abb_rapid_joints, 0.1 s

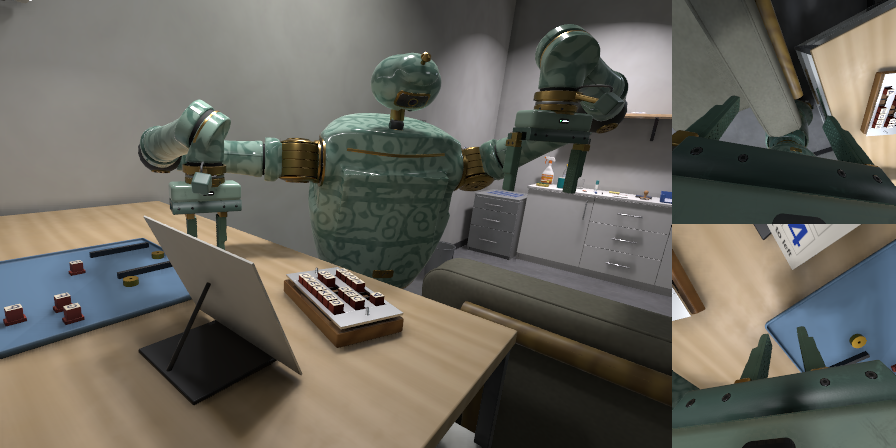R joints 118 88 -87 120 -127 126 -30, 417 -422 79, 0 1 -100, 31 -95 -1, 34. L joints 143 32 -97 94 164 -124 106, 512 142 231, 0 0 -100, 0 -100 0, 110. Torso joints 163. Base. Camera 1079 -331 301, -95 20 -24, 19 98 6
T_ROB_R: MoveAbsJ [117.8,88.4,-86.8,120.4,-126.8,126.2,-29.6], vmax, fine, tool0;
T_ROB_R: g_MoveTo 34.2;
T_ROB_L: MoveAbsJ [142.7,31.7,-97.4,93.5,163.6,-123.6,105.5], vmax, fine, tool0;
T_ROB_L: g_MoveTo 110.0;
Set_torso [163.2];
Set_base [0.0,0.0,0.0];

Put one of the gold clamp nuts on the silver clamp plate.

T_ROB_R: MoveAbsJ [116.1,94.9,-85.4,113.7,-131.1,128.6,-44.7], vmax, fine, tool0;
Set_base [0.0,-0.1,0.0];
